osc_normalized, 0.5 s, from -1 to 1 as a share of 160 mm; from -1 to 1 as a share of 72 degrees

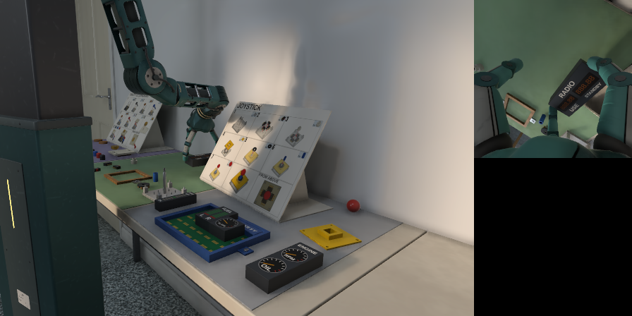R 473 43 881, 12 28 -95, -37 -88 -30, 120, tips 0 -63 153, 60 35 153, -63 36 153. Base. Camera -470 -682 1122, 84 49 -22, 51 -86 3

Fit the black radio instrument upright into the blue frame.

[0.002, -0.001, 0.037, 0.000, 0.000, 0.000, -0.42, 0.000, 0.000, 0.000, 0.000, 0.000, 0.000, 0.000, 0.000, 0.000, 0.000, 0.000, 0.000]
